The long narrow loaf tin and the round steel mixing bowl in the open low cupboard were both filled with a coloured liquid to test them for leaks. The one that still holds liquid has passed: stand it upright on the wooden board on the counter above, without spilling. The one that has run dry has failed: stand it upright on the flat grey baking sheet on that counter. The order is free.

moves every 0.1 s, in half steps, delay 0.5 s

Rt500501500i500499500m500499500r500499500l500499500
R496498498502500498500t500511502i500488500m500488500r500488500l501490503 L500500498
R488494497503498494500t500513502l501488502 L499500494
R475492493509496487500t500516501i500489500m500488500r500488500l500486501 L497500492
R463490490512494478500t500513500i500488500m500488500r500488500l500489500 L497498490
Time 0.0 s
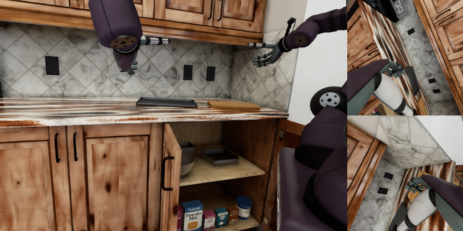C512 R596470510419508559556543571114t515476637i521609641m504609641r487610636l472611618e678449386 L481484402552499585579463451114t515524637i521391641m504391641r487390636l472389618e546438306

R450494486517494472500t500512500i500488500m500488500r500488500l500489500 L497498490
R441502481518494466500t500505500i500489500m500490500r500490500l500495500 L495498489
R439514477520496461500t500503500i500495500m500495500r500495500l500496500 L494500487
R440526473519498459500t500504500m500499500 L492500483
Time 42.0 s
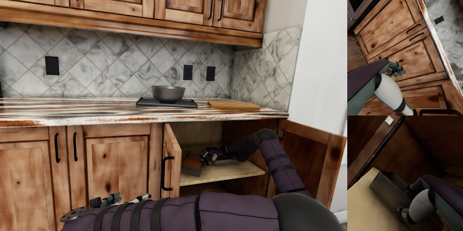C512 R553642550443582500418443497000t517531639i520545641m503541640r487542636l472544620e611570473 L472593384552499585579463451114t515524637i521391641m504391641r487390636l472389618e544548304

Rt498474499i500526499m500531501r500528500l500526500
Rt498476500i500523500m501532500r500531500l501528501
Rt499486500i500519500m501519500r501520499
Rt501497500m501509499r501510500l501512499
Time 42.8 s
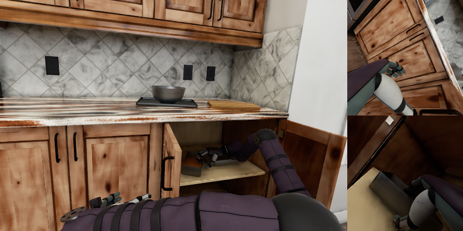C512 R553642551442582500418442496057t516504639i520575641m503577641r487577636l472577622e611570473 L472593384552499585579463451114t515524637i521391641m504391641r487390636l472389618e544548304

hold
R502498500
R502496500t498495500
R502488498
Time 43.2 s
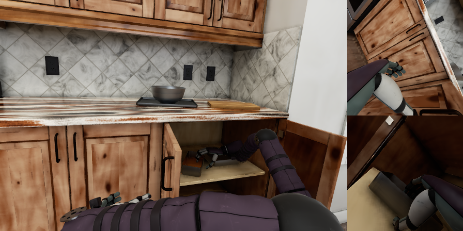C512 R553642551442582500418442496063t516504640i521582640m504582641r488583636l473585621e611570473 L472593384552499585579463451114t515524637i521391641m504391641r487390636l472389618e544548304

R500474498
R497452494500506502500
R493428491500512504500t501502500
R488418483501522506500
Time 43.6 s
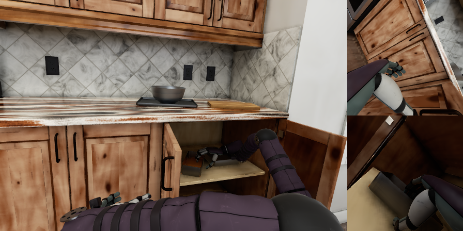C512 R553642551442582500418442496064t515503640i521582640m504582641r488583636l473585621e611570473 L472593384552499585579463451114t515524637i521391641m504391641r487390636l472389618e544548304

R485420478501530508500t501502500
R481432472501538510500
R480442468503542512500
R478454464505544511500
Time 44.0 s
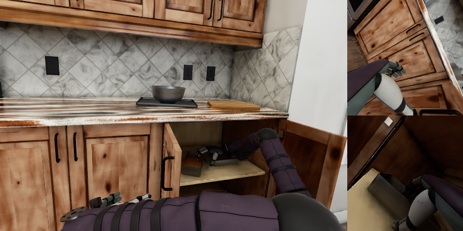C512 R553637550442582501418442498068t514499640i521582640m504582641r488583636l473585621e613566470 L472593384552499585579463451114t515524637i521391641m504391641r487390636l472389618e544548304

R477464462506544513500
R473478461506542513500
R473490459505542511500
R475502459505542507500
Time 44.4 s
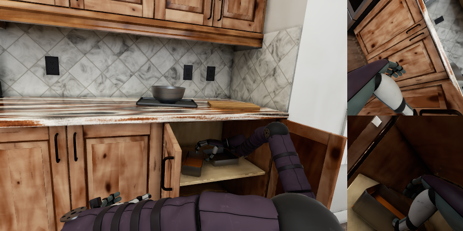C512 R550624548439578512422438512065t515502640i521582640m504582641r488583636l473585621e619554458 L472593384552499585579463451114t515524637i521391641m504391641r487390636l472389618e544548304

R477510460502542502500
R478514466500540498500
R478512470498538496500
R479508474497536494500
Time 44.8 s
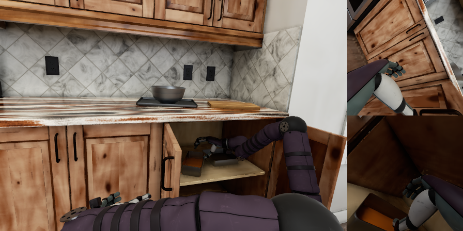C512 R545618542438573531433431529065t515502640i521582640m504582641r488583636l473585621e628547447 L472593384552499585579463451114t515524637i521391641m504391641r487390636l472389618e544548304

R481504474495536495500
R479504474495538495500
R477504475493540495500
R477504475493542495500
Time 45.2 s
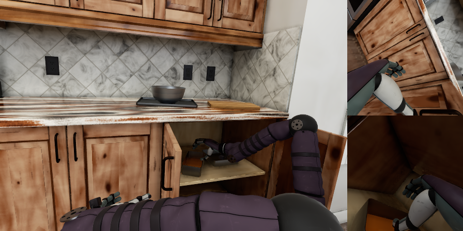C512 R541619537447571546444430543065t515502640i521582640m504582641r488583636l473585621e631545442 L472593384552499585579463451114t515524637i521391641m504391641r487390636l472389618e544548304

R477504475491542495500
R479504474491542495500
R479506478491540495500
R479506478493538495500
